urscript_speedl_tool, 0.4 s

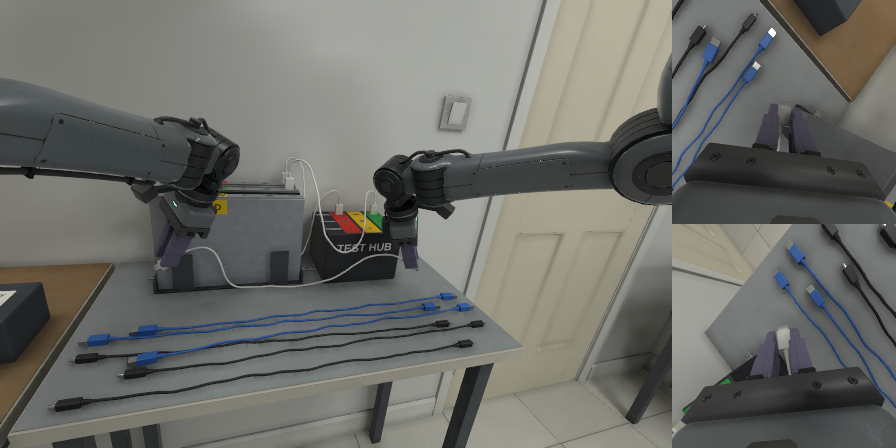R 202 311 659, 35 91 20, -19 28 -94, 19. L -278 286 529, -41 91 -2, -67 -29 68, 19. Base. Camera 405, 3 35 94, 100 -10 0

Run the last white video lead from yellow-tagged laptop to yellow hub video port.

speedl(in_tool([-0.020, -0.046, -0.115, 0.04, -0.41, 0.56]), a=5) # right
rq_move(255) # right
speedl(in_tool([-0.087, -0.004, -0.169, 0.00, -0.41, -0.56]), a=5) # left
rq_move(255) # left
set_base([0.000, 0.000, 0.000])
